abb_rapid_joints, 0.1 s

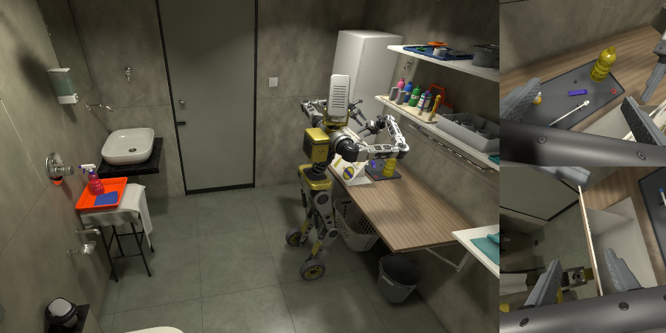R joints 88 9 -74 85 -60 75 -4, 352 137 1122, -41 57 -71, 87 -1 -50, 58. L joints -12 90 29 124 -72 52 -10, 430 264 1152, 58 -54 -61, -68 -73 0, 110. Torso joints 447. Base. Camera -812 -1464 2003, 17 82 -54, 98 -21 0
T_ROB_R: MoveAbsJ [88.2,8.5,-74.4,84.8,-59.7,75.3,-4.2], vmax, fine, tool0;
T_ROB_R: g_MoveTo 58.1;
T_ROB_L: MoveAbsJ [-12.2,90.3,29.0,123.7,-72.3,52.0,-9.7], vmax, fine, tool0;
T_ROB_L: g_MoveTo 110.0;
Set_torso [447.0];
Set_base [0.0,0.0,0.0];

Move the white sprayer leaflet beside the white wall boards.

T_ROB_R: MoveAbsJ [86.1,7.6,-76.1,84.6,-61.6,73.3,-4.9], vmax, fine, tool0;
T_ROB_R: g_MoveTo 39.7;
T_ROB_L: MoveAbsJ [-12.2,90.1,29.1,123.7,-72.4,52.1,-9.7], vmax, fine, tool0;
